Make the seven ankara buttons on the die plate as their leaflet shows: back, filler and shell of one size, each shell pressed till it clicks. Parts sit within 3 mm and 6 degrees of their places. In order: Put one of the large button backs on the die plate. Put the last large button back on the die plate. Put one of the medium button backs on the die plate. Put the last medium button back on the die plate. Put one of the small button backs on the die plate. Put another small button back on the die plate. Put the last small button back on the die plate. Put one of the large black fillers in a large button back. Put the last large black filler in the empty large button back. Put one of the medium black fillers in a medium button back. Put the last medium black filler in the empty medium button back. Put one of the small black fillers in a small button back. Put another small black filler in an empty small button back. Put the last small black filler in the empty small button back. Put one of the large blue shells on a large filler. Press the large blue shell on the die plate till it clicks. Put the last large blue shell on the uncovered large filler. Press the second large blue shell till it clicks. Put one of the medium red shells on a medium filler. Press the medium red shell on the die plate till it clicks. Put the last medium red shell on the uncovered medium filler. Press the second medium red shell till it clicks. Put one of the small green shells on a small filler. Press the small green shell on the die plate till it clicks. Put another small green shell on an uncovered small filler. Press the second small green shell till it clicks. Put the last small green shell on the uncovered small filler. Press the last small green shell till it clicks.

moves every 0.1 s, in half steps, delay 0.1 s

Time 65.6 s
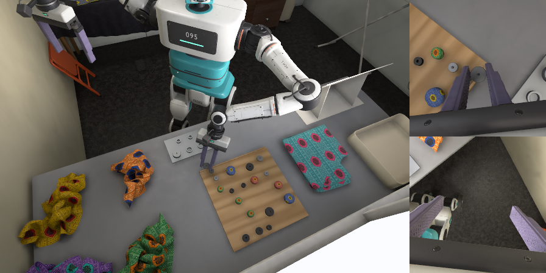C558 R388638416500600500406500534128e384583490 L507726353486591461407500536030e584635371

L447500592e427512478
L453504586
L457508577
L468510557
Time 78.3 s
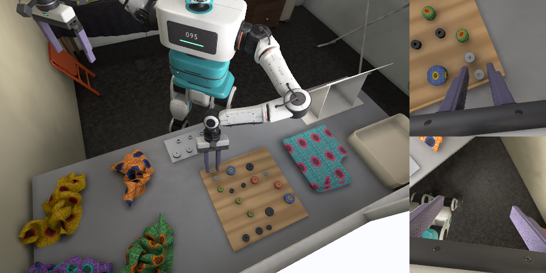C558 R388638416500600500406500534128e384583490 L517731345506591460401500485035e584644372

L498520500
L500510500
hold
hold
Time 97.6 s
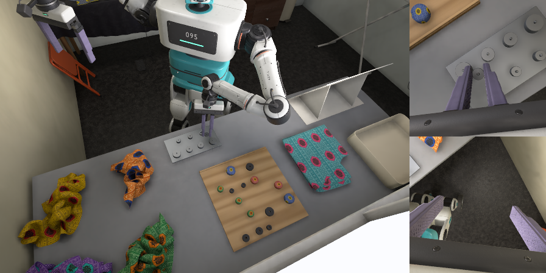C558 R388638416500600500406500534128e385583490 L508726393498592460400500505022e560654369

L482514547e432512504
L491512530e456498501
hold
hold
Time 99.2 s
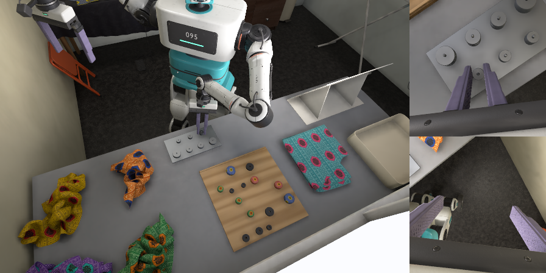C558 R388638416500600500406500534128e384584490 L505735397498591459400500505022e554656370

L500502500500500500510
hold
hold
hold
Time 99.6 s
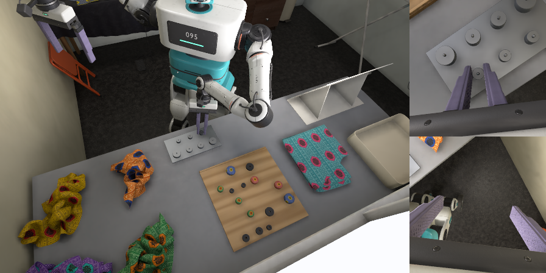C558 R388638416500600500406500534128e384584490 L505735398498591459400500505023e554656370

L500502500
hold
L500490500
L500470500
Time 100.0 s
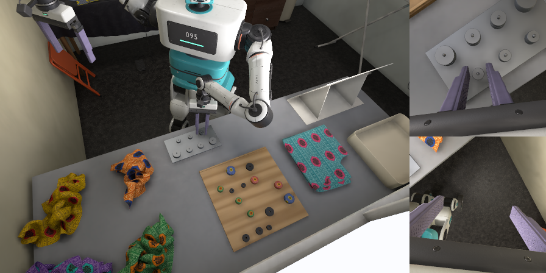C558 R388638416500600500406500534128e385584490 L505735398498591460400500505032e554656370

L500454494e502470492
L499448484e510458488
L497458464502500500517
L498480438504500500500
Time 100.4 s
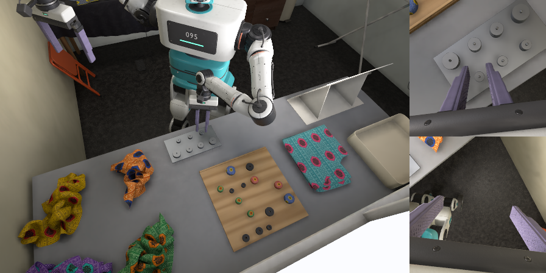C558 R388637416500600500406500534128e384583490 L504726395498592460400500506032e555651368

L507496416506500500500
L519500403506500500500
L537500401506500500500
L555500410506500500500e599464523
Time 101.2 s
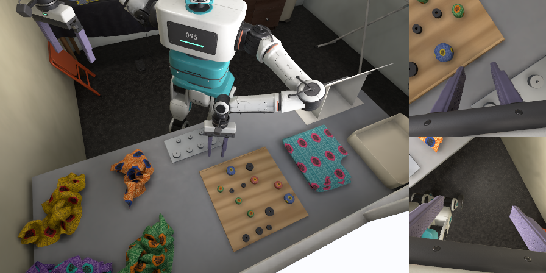C558 R388637416500600500406500534128e385584490 L526725359498595469400500505049e599636379

L603500467506500500500e590488569
L605500473506500500500e584488575
L603504481506500498500
L596514487506500498500
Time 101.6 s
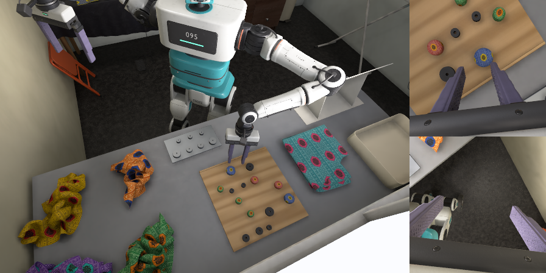C558 R388637416500600500406500534128e384583490 L549725353498596474400500506049e617635395

L578522493
L556530496502500498500
L534526497502500498500
L514512498
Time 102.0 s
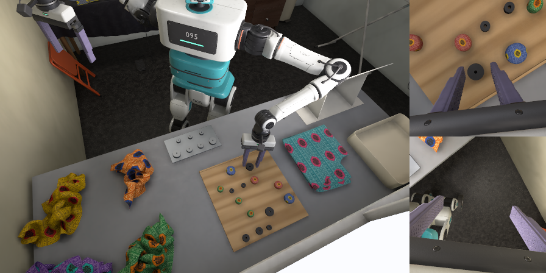C558 R388638416500600500406500534128e384583490 L562730352499597476400500506049e623636403

hold
L500500500
hold
L498512500
L498530500
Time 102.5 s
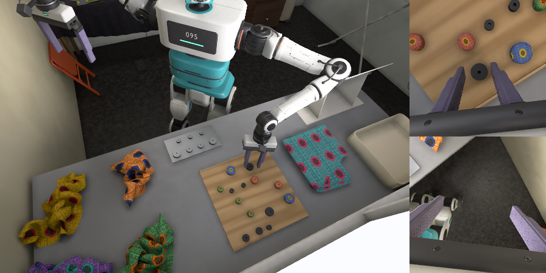C558 R388638416500600500406500534128e384583490 L562731352499597476400500506049e623636403

L500536500
L500526500
L500512500
hold
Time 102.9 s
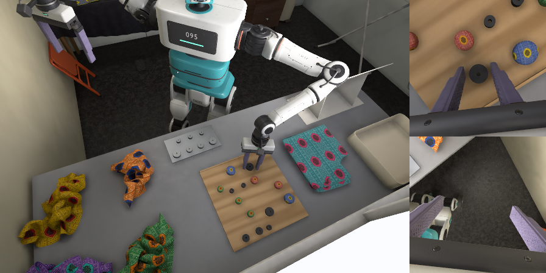C558 R388638416500600500406500534128e384583490 L562737352499597476400500506049e621637401

hold
L500500500500500500481
hold
hold
hold
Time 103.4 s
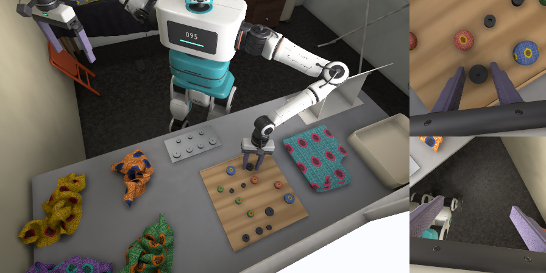C558 R388638416500600500406500534128e384583490 L562737352499597476400500506036e621637401

hold
hold
L500496500500500500493
L500478500
L498460500
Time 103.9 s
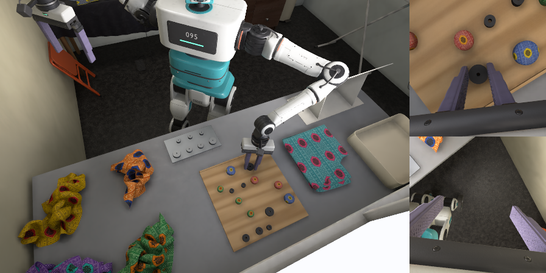C558 R388638416500600500406500534128e384583490 L562736352499597476400500506035e621637401

L494458508
L483466515
L465482533500502500500
L446494550
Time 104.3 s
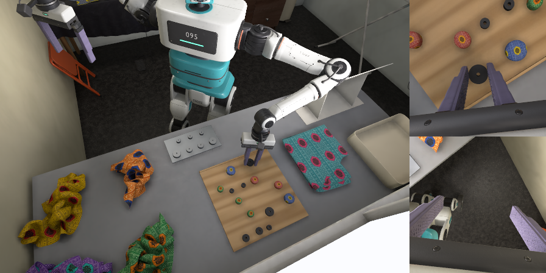C558 R388638416500600500406500534128e384583490 L558728356498597476400500506035e622636403

L434500564500502500500e473498459
L428502572
L428500572500502500500
L426500574502504500500
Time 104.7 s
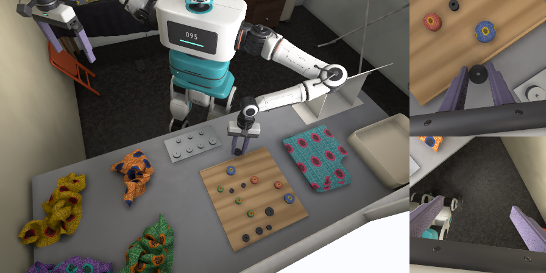C558 R388638416500600500406500534128e385583490 L543728371498597475400500507035e614637392

L426500574e424514431
L426502572500502500500e414518429
L432504568500502500500e404524437
L440506560502502502500
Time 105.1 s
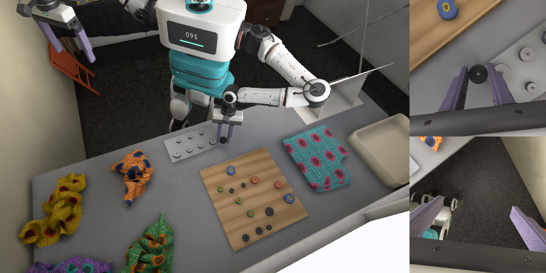C558 R388638416500600500406500534128e385583490 L529728384498597475400501509035e601640381

L452510546502502502500
L469514531
L485510516500502500500
hold
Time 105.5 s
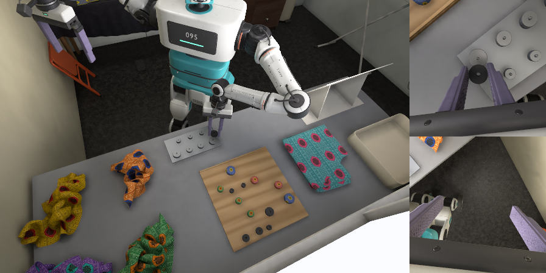C558 R388638416500600500406500534128e385584490 L520731393497597476401500510035e585646373

L500500500
hold
L498500496
L497502472
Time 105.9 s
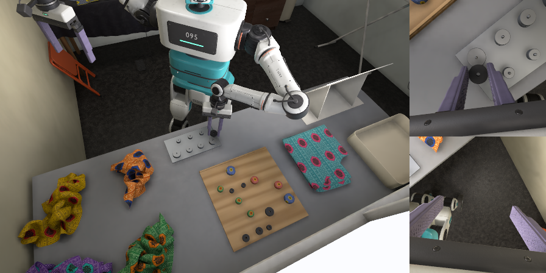C558 R388638416500600500406500534128e385584490 L520731393497597476401500511035e584646373

L496502452
L495504460
L497506480
L500510494e496500500
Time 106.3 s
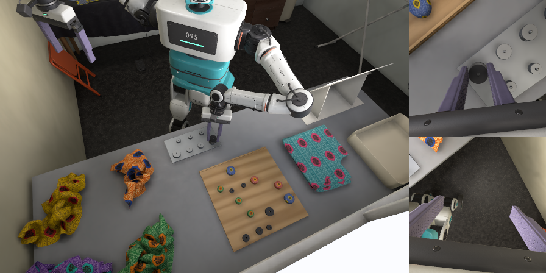C558 R388638416500600500406500534128e385584490 L519732385497597476401500511035e587645373

L500512500e494504500
L500512500e496504500
L500510500
hold
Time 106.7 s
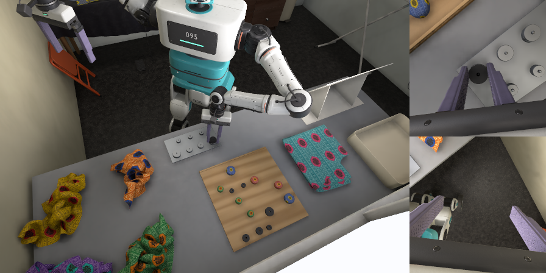C558 R388638416500600500406500534128e385584490 L519734385497597476401500511035e586645373

L500504500
L500504500500500500504
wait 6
L500504500500500500510
hold
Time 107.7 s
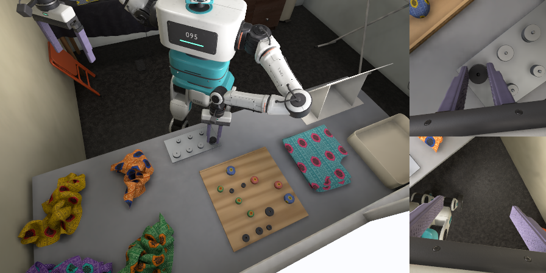C558 R388638416500600500406500534128e385584490 L519734385497597476401500511044e586645373

hold
hold
L500488500
L500470500
L500458494
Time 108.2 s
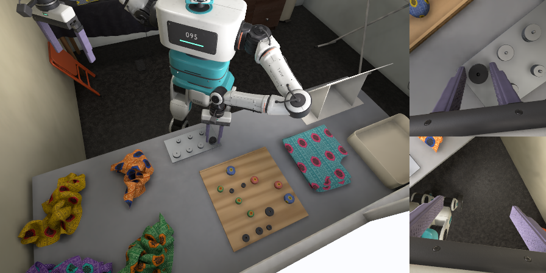C558 R388638416500600500406500534128e385584490 L519733385497597476401500511045e586645373

L502456486
L509468466498498500503
L516484440
L525496421496498500500e543476519
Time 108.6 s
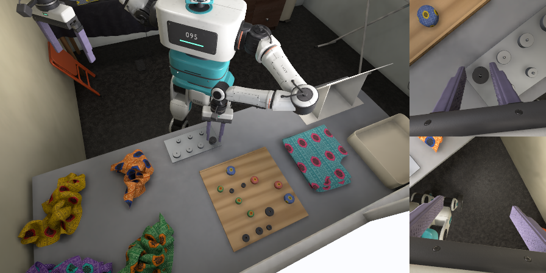C558 R388638416500600500406500534128e385584490 L520725382497597475401500511045e590640374

L533500409
L541500405494500500500
L547500408494498500500
L553498410494498502500
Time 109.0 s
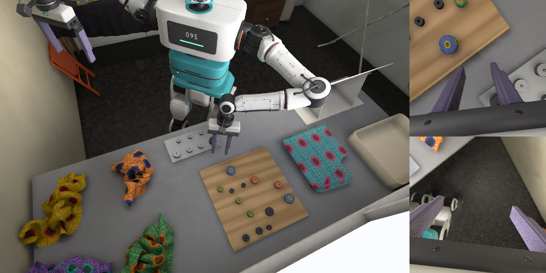C558 R388638416500600500406500534128e384584490 L527725363498596473400500510048e600636379

L555498412494498502500
L559500414494498500500
L561500416494498500500e525492521
L563500418494498500500
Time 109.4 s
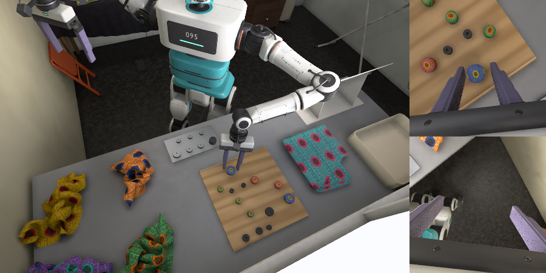C558 R388638416500600500406500534128e384584490 L539724344497595469400500508048e608636386

L565498420494498500500
L567500422494498500500
L569500422494498500500
L571500424494500502500
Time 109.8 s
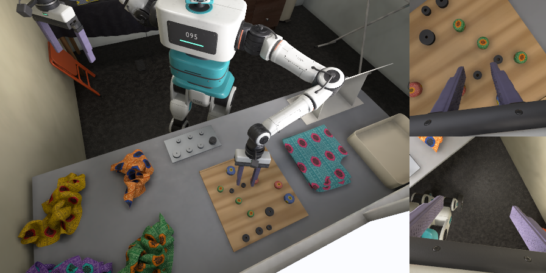C558 R388638416500600500406500534128e384584490 L555724324498594465400500507048e613635390

L571498424494500502500
L568502428494498500500e498496496
L562510434494498500500
L554520446494498500500
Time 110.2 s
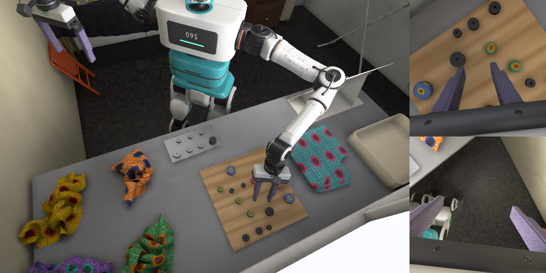C558 R388637416500600500406500534128e384584490 L568725310497593462400500506048e613635391

L539530463
L523526479
L508512492
L502502498
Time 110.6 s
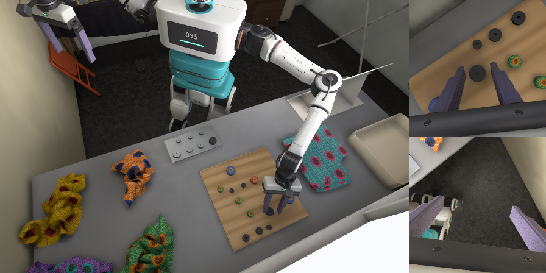C558 R388638416500600500406500534128e384584490 L577730301497592460400500506048e611637388

L500500500498500500500
hold
hold
L500520502
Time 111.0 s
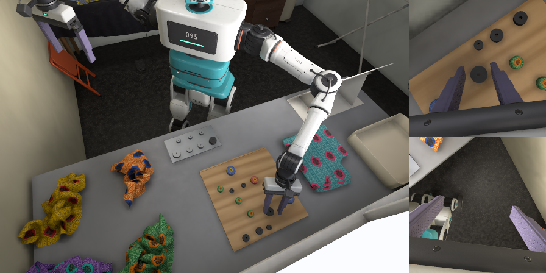C558 R388638416500600500406500534128e384583490 L577730301497591459400500506048e611637389

L500540502
L500536502
L500518500
L500506500
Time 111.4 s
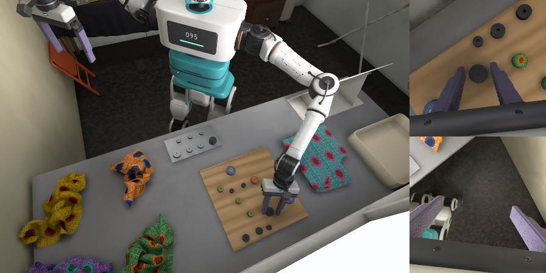C558 R388638416500600500406500534128e384584490 L577736301497591460400500506048e610639387

hold
hold
L500500500500500500481
hold
hold
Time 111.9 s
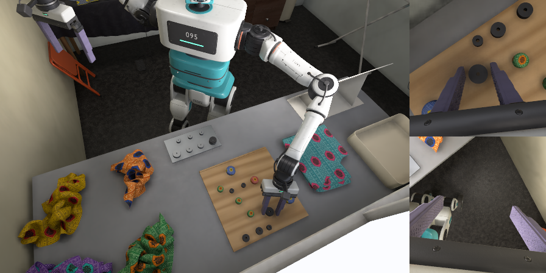C558 R388638416500600500406500534128e385583490 L577737301497591459400500506045e609640387

hold
hold
hold
L500488500500500500493
L500468500500500500504
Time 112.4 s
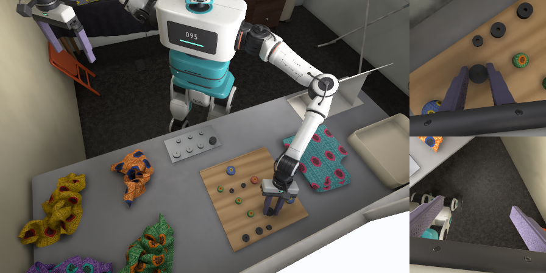C558 R388638416500600500406500534128e384584490 L577736301497591459400500506035e610639388

L496456504
L488458510
L473470519500502500500
L453488534500504500500
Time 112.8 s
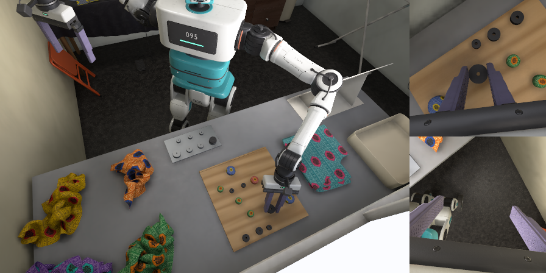C558 R388638416500600500406500534128e385583490 L574727303497591459400500506035e612637390

L434498548500506500500
L424500556500508500500e496492494
L420502559502508500500
L418500559502508500500
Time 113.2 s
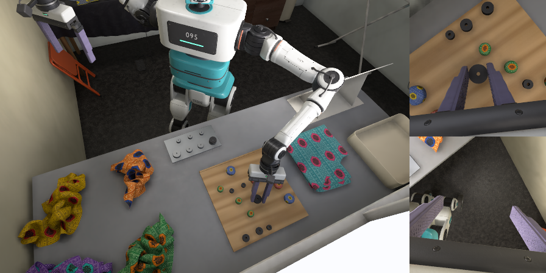C558 R388638416500600500406500534128e385584490 L559727315495591459401500511035e612636389

L418500561502508500500
L418500561500508500500
L418502561500508500500
L420502559500508500500
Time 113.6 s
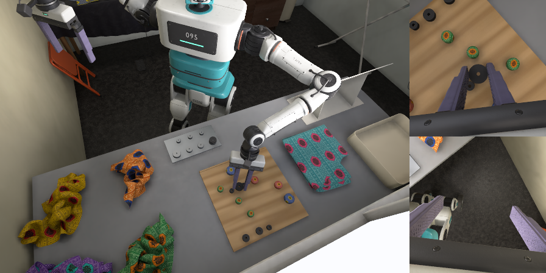C558 R388637416500600500406500534128e385584490 L543727326494591459401500516035e609636387

L420500559502508500500e461498469
L418500561502506500500
L418500559500506500500
L418502561500508502500
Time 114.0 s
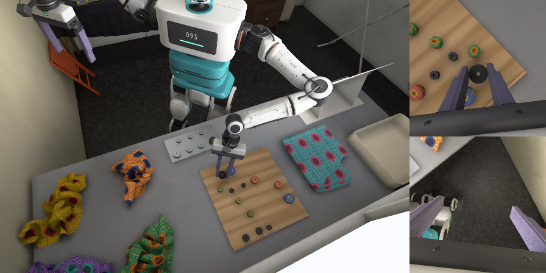C558 R388638416500600500406500534128e385584490 L523727341492591460402501522035e598638378

L418500559500508502500e441510468
L420500559502508500500e429510468
L420500559502508500500e423508469
L418500561500508500500
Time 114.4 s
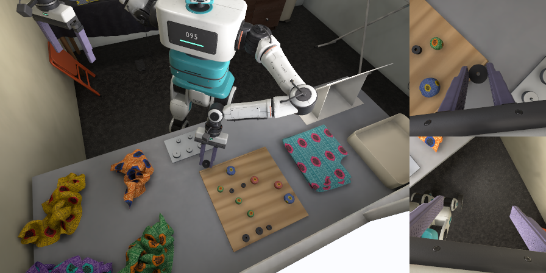C558 R388638416500600500406500534128e385584490 L505727354489592461404500528035e583640371

L418500561500508500500
L418500561500508502500
L422502557500508502500e416512489
L428504552500508500500
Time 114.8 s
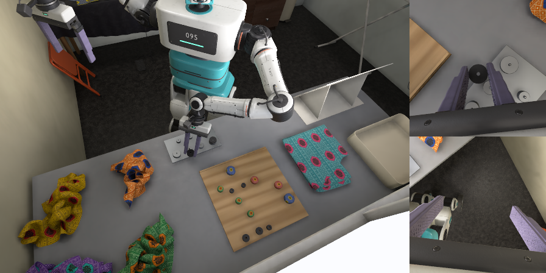C558 R388637416500600500406500534128e385584490 L487727367486591461406500533035e564644367

L443508542
L459514533502504502500
L475512519
L490506508
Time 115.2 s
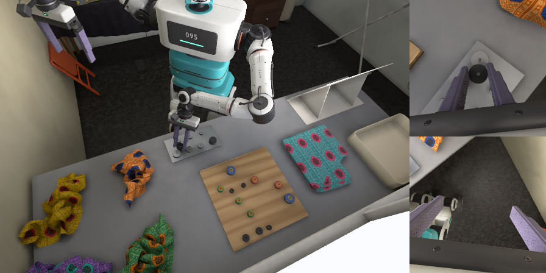C558 R388638416500600500406500534128e385584490 L478730374485591462407499536035e553647368

hold
hold
hold
L491500474
L484502453498500498500
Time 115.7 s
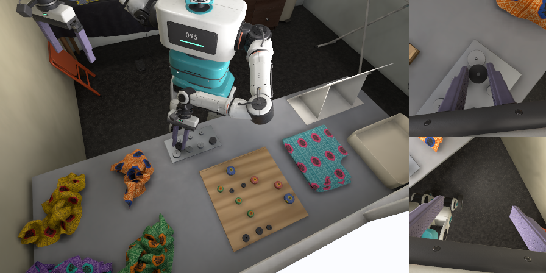C558 R388638416500600500406500534128e385584490 L478730374485591463407499536035e553647368

L487506462
L493510482
L498512494
L498512500
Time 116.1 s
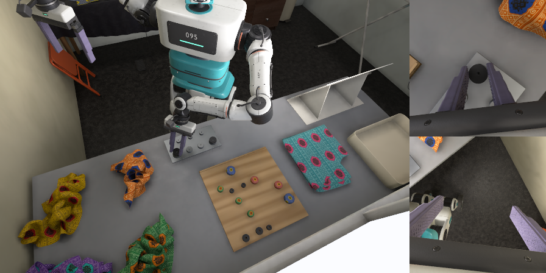C558 R388638416500600500406500534128e385584490 L475731367486591462407500536035e552648368

L500512500
L500510500
hold
hold
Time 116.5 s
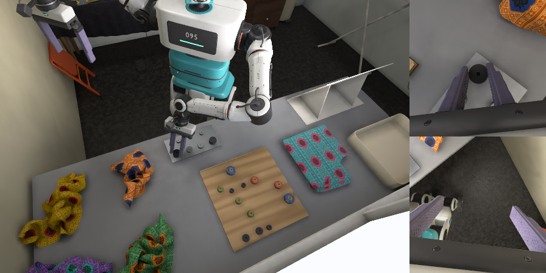C558 R388637416500600500406500534128e385584490 L475733367485591462407500536035e552649368

hold
L500504500502500500511
hold
L502504500500500500500
hold
